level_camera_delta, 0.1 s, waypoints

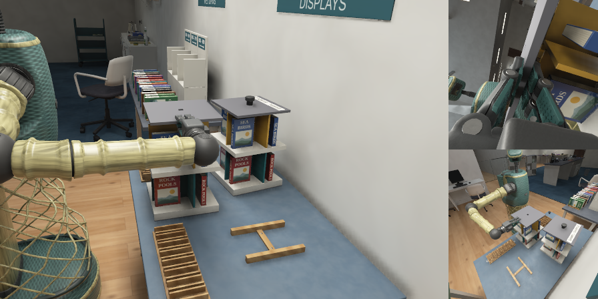R -118 356 1065, -33 -3 94, 0 100 3, 10. Base. Camera 725, 1 39 92, 100 -4 0

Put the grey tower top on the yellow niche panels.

R497511503501499501490 B500500500
